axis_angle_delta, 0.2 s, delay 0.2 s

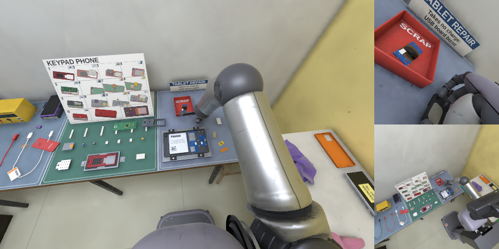R 592 -118 822, 2 6 -100, 96 -29 0, 26, tips 13 12 91, 13 65 91, 6 37 59, -8 34 53. Base. Camera 123 -9 1442, 57 -6 -82, -11 -99 0

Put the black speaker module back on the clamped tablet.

position: -4.4 0.3 3.5; rotation: 0.12 0.00 0.99 8.2; gripper: 1.1; thumb: 0.0 0.8 -0.2; index: 0.1 -0.8 -0.2; middle: 0.0 0.0 -0.3; ring: 0.0 0.1 -0.2
base: 0.0 0.0 0.0
